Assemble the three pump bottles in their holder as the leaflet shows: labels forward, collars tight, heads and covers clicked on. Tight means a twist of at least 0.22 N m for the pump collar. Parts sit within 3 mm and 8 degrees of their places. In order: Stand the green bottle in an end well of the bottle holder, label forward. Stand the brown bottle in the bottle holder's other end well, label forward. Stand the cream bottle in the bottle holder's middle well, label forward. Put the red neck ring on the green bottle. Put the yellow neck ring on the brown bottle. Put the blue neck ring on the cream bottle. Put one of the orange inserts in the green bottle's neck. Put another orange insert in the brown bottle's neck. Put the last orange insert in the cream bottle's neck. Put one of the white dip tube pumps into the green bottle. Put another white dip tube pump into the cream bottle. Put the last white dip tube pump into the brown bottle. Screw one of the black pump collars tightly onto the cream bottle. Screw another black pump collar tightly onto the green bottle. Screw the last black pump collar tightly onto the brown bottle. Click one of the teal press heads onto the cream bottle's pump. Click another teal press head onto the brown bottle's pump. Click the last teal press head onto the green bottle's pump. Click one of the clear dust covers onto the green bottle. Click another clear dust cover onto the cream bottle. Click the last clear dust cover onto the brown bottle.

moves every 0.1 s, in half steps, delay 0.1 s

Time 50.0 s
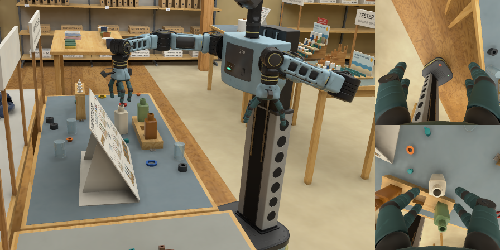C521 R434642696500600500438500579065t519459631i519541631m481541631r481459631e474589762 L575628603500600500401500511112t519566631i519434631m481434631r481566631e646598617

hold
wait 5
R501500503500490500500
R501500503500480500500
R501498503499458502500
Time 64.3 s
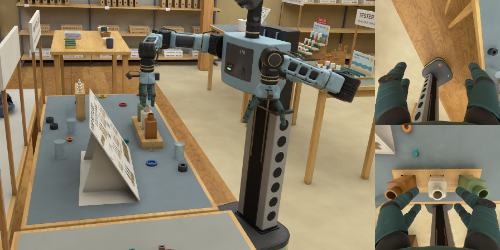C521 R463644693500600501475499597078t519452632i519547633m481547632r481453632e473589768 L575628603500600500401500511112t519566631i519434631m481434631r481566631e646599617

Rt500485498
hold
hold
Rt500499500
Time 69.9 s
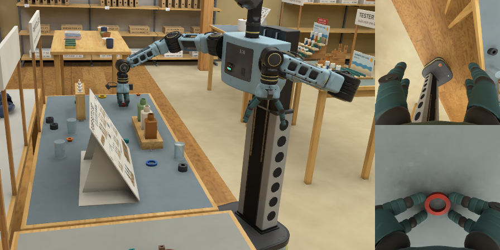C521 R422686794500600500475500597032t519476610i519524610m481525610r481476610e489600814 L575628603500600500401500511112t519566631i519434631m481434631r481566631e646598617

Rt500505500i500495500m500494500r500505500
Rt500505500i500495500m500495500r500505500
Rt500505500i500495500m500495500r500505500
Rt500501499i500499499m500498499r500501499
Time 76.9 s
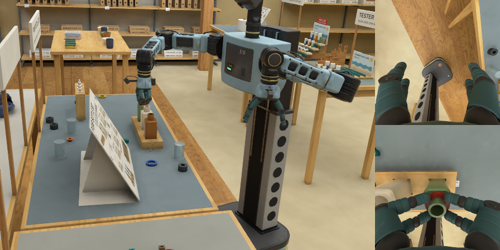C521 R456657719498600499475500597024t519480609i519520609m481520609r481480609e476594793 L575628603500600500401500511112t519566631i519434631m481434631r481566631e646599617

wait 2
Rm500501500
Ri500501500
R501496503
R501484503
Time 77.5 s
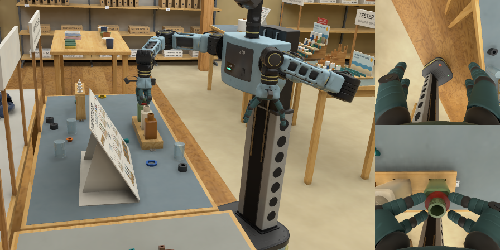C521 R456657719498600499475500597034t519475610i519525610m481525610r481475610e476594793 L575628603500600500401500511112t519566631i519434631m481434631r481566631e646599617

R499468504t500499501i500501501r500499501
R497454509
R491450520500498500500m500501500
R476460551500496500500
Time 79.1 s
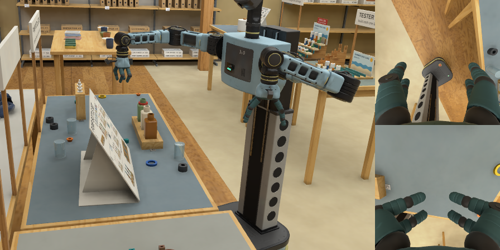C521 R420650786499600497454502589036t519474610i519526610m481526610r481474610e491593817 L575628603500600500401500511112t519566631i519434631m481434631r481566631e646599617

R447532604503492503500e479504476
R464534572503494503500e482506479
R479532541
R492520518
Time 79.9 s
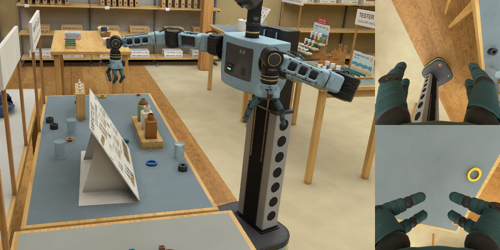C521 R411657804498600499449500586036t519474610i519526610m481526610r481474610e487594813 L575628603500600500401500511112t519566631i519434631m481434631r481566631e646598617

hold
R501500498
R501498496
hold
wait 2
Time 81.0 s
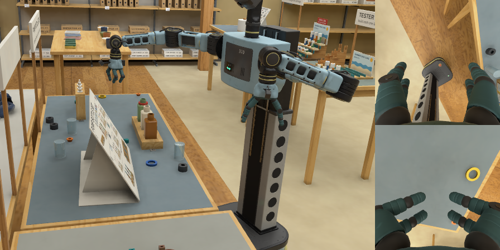C521 R409657806497600498451500587036t519474610i519526610m481526610r481474610e485594813 L569627602499600500401499513112t519566631i519434631m481434631r481566631e636598611

B545501467
B551501462
B554501460
B554501460
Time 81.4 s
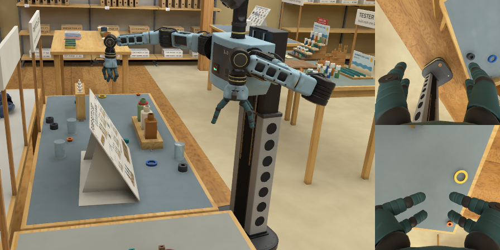C521 R400657813498600499461500592036t519474610i519526610m481526610r481474610e476594812 L537628593500600500403500524112t519566631i519434631m481434631r481566631e605598596

B552501461
B548501464
B541501470
B532501477
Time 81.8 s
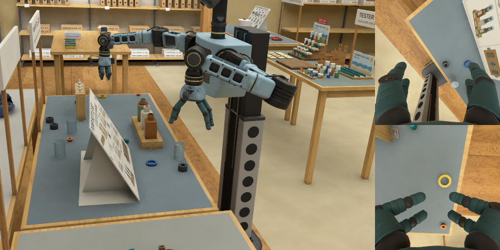C521 R391658823498600499471500596036t519474610i519526610m481526610r481474610e468594814 L502628589500600500406500535112t519566631i519434631m481434631r481566631e572598584

B521501484
B510500492
hold
hold
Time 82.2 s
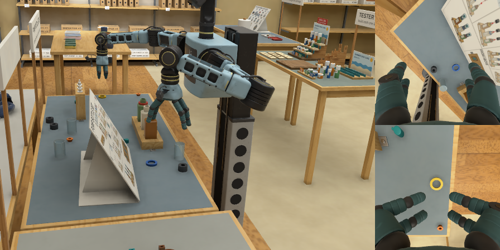C521 R389657827498600499475500597036t519474610i519526610m481526610r481474610e466594814 L490628588500600500408500539112t519566631i519434631m481434631r481566631e563599582

hold
R498502498
hold
hold
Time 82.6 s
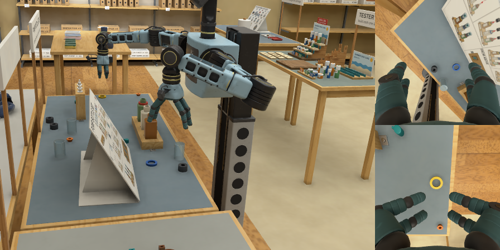C521 R389657827498600499475500597036t519474610i519526610m481526610r481474610e465594814 L491628588500600500408500538112t519566631i519434631m481434631r481566631e563598581

hold
R502512496
R500528494
R498546494
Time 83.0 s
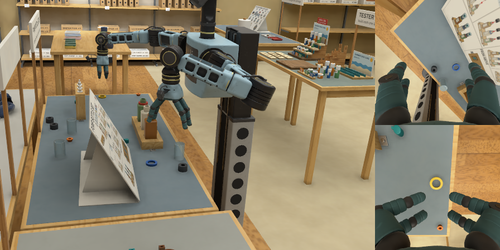C521 R389659827498600499475500597036t519474610i519526610m481526610r481474610e465594814 L491628588500600500408500538112t519566631i519434631m481434631r481566631e563598581

R500552496
R502546498
R504532500
R504516500
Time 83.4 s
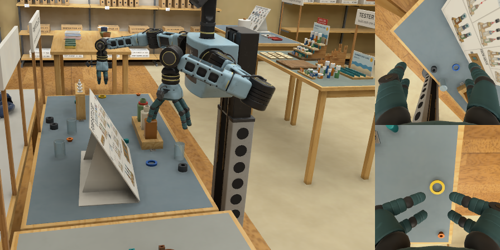C521 R389667826498600499475500597036t519474610i519526610m481526610r481474610e464597812 L491628588500600500408500538112t519566631i519434631m481434631r481566631e563598581

hold
hold
hold
hold
hold
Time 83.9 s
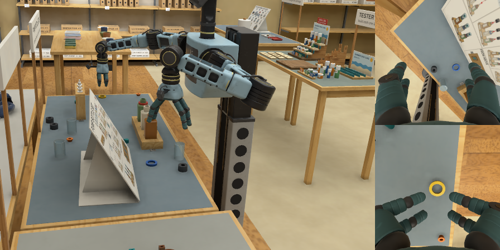C521 R389669826498600499475500597036t519474610i519526610m481526610r481474610e464597812 L491628588500600500408500538112t519566631i519434631m481434631r481566631e563598581

hold
R500510498
R500524498
R498548498
R498566498
R498570498
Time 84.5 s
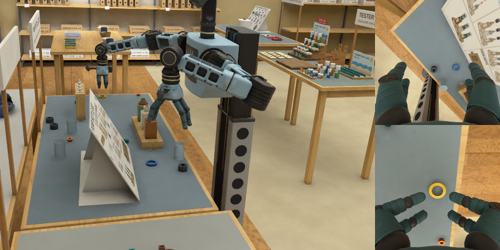C521 R389674826498600499475500597036t519474610i519526610m481526610r481474610e462600810 L491628588500600500408500538112t519566631i519434631m481434631r481566631e563598581

R500562500
R502544500
R502530500
hold
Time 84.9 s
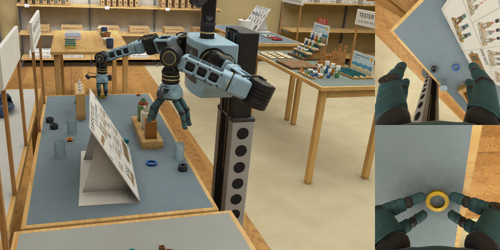C521 R388684826498600499475500597036t519474610i519526610m481526610r481474610e459604807 L491628588500600500408500538112t519566631i519434631m481434631r481566631e563598581

hold
hold
Rt500504498i500497498m500496499r500503498
hold
Ri500496499r500503499
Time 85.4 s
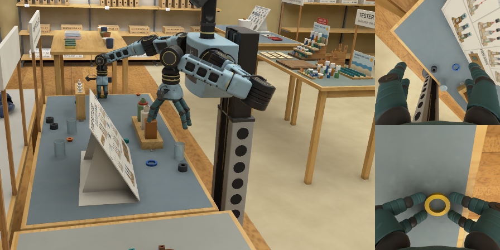C521 R388686826498600499475500597033t519476610i519525610m481524610r481475610e459604807 L491628588500600500408500538112t519566631i519434631m481434631r481566631e563598581

Rt500505500i500495500m500495500r500505500
Ri500495500m500495500r500505500
Rt500505500i500495500m500495500r500505500
Rt500499500i500495500m500500499r500500499
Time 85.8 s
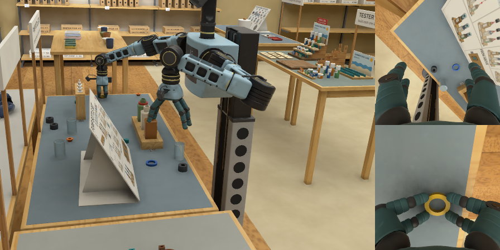C521 R388686826498600499475500597023t519481609i519520609m481520610r481479609e459604807 L491628588500600500408500538112t519566631i519434631m481434631r481566631e563598581

Rt500501499i500499499m500498498r500502498
Rt500502498i500497498m500495497r500504497
Rr500505498
Rt500502499m500497499
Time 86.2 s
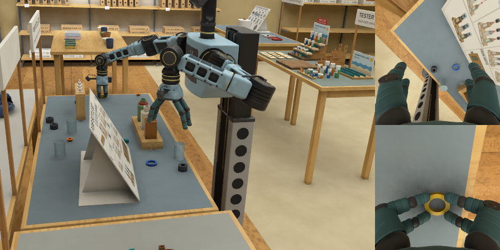C521 R388686826498600499475500597021t519481608i519518609m481519608r481480608e459604807 L491628588500600500408500538112t519566631i519434631m481434631r481566631e563598581

Rr500503499
Ri500497498m500496498
Rm500497499
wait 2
R502490500
R504478496
R513468481
R524462457
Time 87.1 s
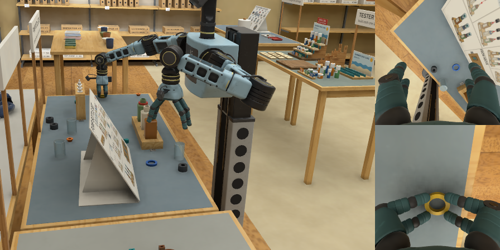C521 R388684825498600499475500597021t519481608i519518609m481519609r481480608e461602809 L491628588500600500408500538112t519566631i519434631m481434631r481566631e563598581

R542462426500502500500
R555462397500504500500m500496498r500504498
R567462373498508500500t500503499
R575460360498514498500i500496498r500505498
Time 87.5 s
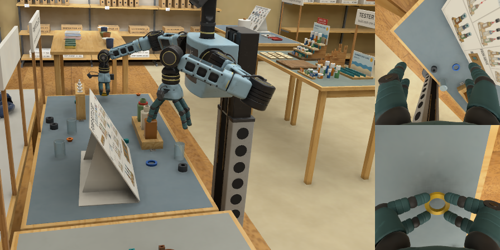C521 R395678812497600500477499597021t519481608i519518609m481519609r481480608e471597817 L491628588500600500408500538112t519566631i519434631m481434631r481566631e563598581

R578454354496520498500m500495497
R580452352496526498500
R578448352496526498500
R578446352498526498500
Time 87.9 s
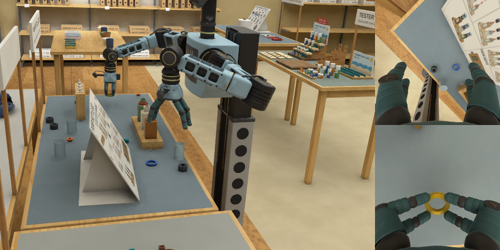C521 R408670787497600500489500599021t519482609i519518609m481519609r481481609e476595820 L491628588500600500408500538112t519566631i519434631m481434631r481566631e563598581

R578444352498518498500
R578444354498512498500e463492482
R578446354498500498500e447490471
R578448354498490498500e434490459
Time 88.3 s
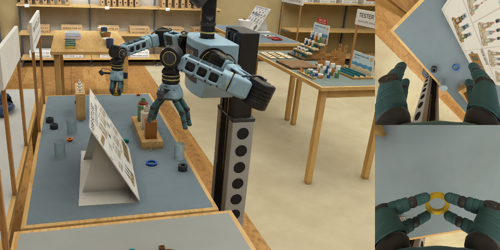C521 R421660761497600500499500600021t519481609i519518609m481519609r481481609e472594818 L491628588500600500408500538112t519566631i519434631m481434631r481566631e563598581

R578450352498480498500e421490446
R578452352498476498500
R578452352500478498500
R578454352500482498500
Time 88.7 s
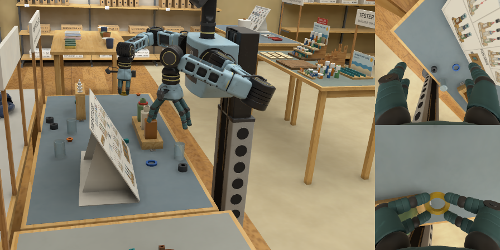C521 R434652736497600500488500599021t519481609i519518609m481519609r481481609e457592807 L491628588500600500408500538112t519566631i519434631m481434631r481566631e563598581

R580454350
R580452350498498498500e417472359
R580450352
R580448354498504498500
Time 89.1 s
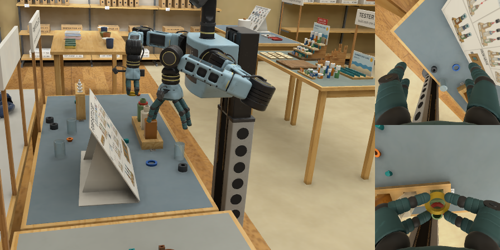C521 R447644710497600500483499599021t519481609i519518609m481519609r481481609e442588783 L491628588500600500408500538112t519566631i519434631m481434631r481566631e563599581

R578446358498500498500
R573448364498496500500
R566452377498490500500
R562460389496490500500
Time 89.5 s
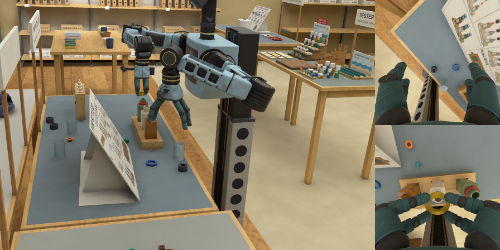C521 R459635686497600501483499598021t519481609i519518609m481519609r481481609e438583755 L491628588500600500408500538112t519566631i519434631m481434631r481566631e563599581

R553468407496490498500
R544480424496490498500
R529504449
R517526473498496500500
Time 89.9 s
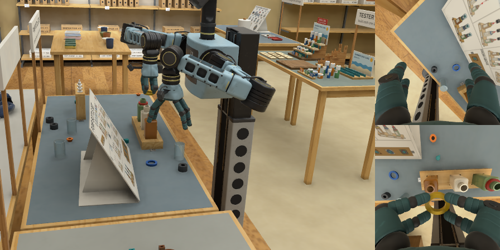C521 R468630670498600500477499597021t519481609i519518609m481519609r481481609e441581740 L491628588500600500408500538112t519566631i519434631m481434631r481566631e563599581

R509532490
R504528498t500502499i500497499m500496498
Ri500498499r500503498
R502506502
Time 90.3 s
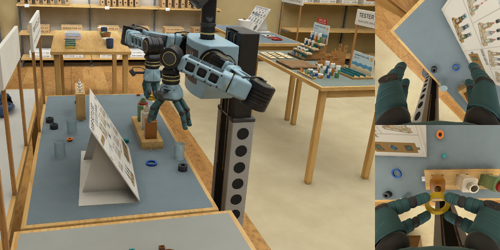C521 R469635667498600500476500597021t519481609i519518609m481519609r481481609e441583738 L491628588500600500408500538112t519566631i519434631m481434631r481566631e563599581

hold
hold
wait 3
R502500506
hold
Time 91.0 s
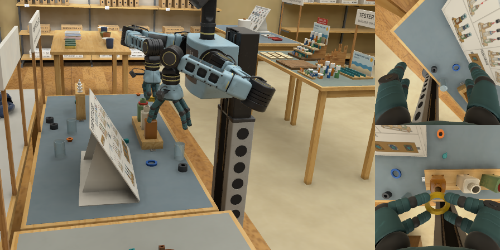C521 R469636667498600499476500597021t519481609i519518609m481519609r481481609e441583738 L491628588500600500408500538112t519566631i519434631m481434631r481566631e563599581

hold
hold
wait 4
R502510502
R502526502
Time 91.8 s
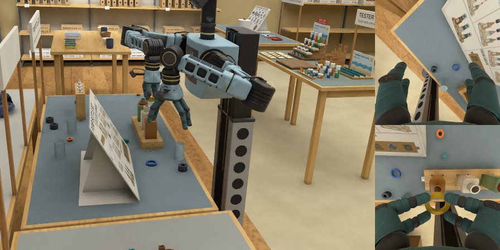C521 R469636668498600499476500597021t519481609i519518609m481519609r481481609e441583739 L491628588500600500408500538112t519566631i519434631m481434631r481566631e563599581

R502550502500498498500
R502568502502498498500
R502566502
R502554502m500496497r500504497
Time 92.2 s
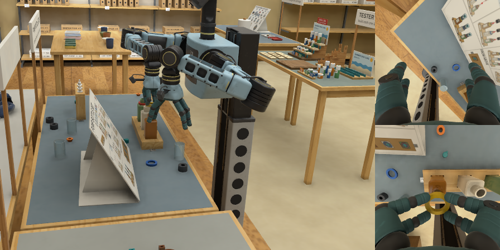C521 R469645668499600501475499597021t519481609i519518609m481519609r481481609e441588738 L491628588500600500408500538112t519566631i519434631m481434631r481566631e563599581

R502536502i500497499m500495497r500505497
R502528502i500498499m500496497r500504497
R502526504
R502526504r500504498
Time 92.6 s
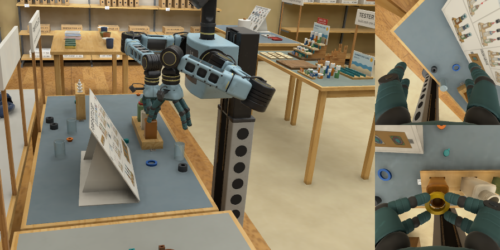C521 R469652667499600501475499597021t519482609i519518609m481519609r481481608e440591737 L491628588500600500408500538112t519566631i519434631m481434631r481566631e563599581

R502526502
R502522502
R502514502
hold
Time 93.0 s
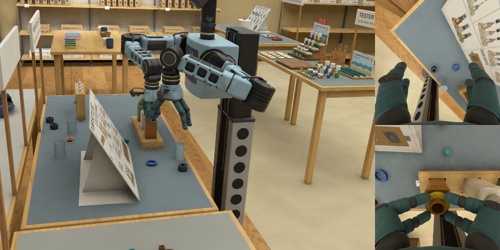C521 R469656668499600501475499597021t519482609i519518609m481519608r481481608e441592737 L491628588500600500408500538112t519566631i519434631m481434631r481566631e563599581

hold
hold
R500500502
hold
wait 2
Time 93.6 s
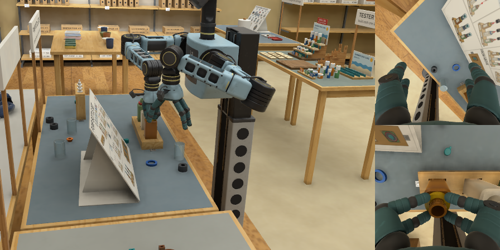C521 R469657667499600501475499597021t519482609i519518609m481519608r481481608e441593737 L491628588500600500408500538112t519566631i519434631m481434631r481566631e563599581

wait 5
Rm500497498r500503498 L495498514t500494500i500506500m500506500r500494500
R502496502t500501500i500499500m500499500r500501500 L486500529t500488500i500512500m500512500r500488500
R502484502t500499500i500501500m500501500r500499500 L473502557500498500500t500488500i500512500m500512500r500488500
R502468504t500496500i500504500m500503500r500496500 L460506582500494500500t500489500i500511500m500511500r500489500
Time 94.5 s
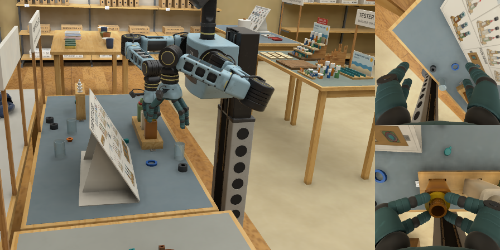C521 R469656667499600501475499597021t519482609i519519609m481519609r481481608e440592737 L489628592500600500408500538096t519556631i519443631m481443631r481557631e560597580

R500438508500506500500t500494500i500506500m500505500r500495500 L446524605500492500500t500489500i500511500m500511500r500489500
R497412520500512500500t500494501i500506501m500506501r500495501 L442546615500492502500t500489495i500511497m500511497r500489497
R490396548500520500500 L448578605502490502500t500489490i500511493m500511493r500489493
R482396579500530498500 L459602588502490502500t500484483i500513486m500513486r500487486
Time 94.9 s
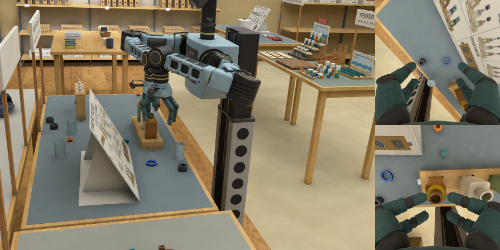C521 R468643670498600500481500598033t519475609i519524610m481524609r481476609e440586741 L479635610501600499406501533070t519542627i519456629m481456629r481544629e546592576

R474410613500538498500i500501500 L473614563502492502500t500485484i500516483m500516483r500484483
R469426635500544498500 L484614541502492502500t500488488i500513485m500513485r500487485e460504496
R466444650502550500500 L491604526t500496495i500509490m500509490r500491490e474506497
R464456656502554498500 L497590514502496504500t500498498i500504496m500504496r500496496e482508497
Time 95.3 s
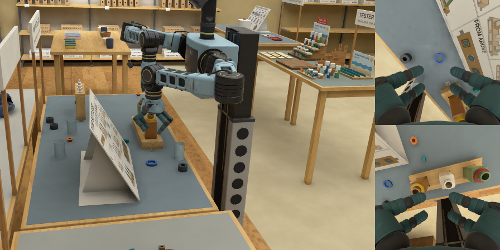C521 R463629691499600499506501600034t519475610i519525610m481525610r481475609e438580764 L475655618501600500404501529038t519526611i519472612m481472612r481528612e537592575

R464468660502556498500 L500574506i500501500m500501500r500499500e488508499
R464474660502558498500 L502560502t500497498i500504499m500504499r500496499
R463480662504558498500 L502542502t500499500i500500499m500500499r500499500
R463484662504558498500 L502526502t500498499i500504498m500504498r500496498
